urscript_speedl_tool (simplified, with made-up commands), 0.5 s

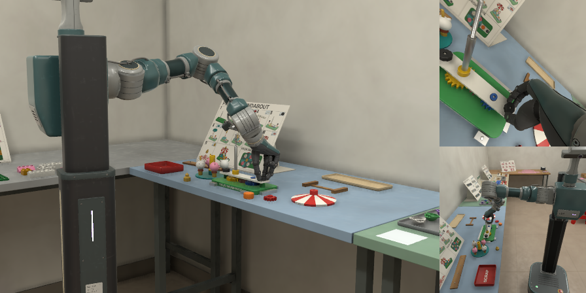R 145 368 1773, 1 100 0, 70 -1 71, 18, tips 16 30 124, 24 64 126, 6 62 125, -10 43 56, -22 42 51. Base. Camera 424, 0 15 99, 100 0 0

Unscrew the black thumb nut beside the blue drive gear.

speedl(in_tool([-0.001, 0.000, 0.001, -0.01, -0.01, 0.25]), a=5)
rq_move(196)
set_thumb([-0.004, -0.052, 0.017])
set_index([0.004, 0.032, 0.009])
set_middle([0.000, 0.024, 0.009])
set_ring([0.000, 0.000, 0.000])
set_little([0.000, 0.000, 0.000])
set_base([0.000, 0.000, 0.000])
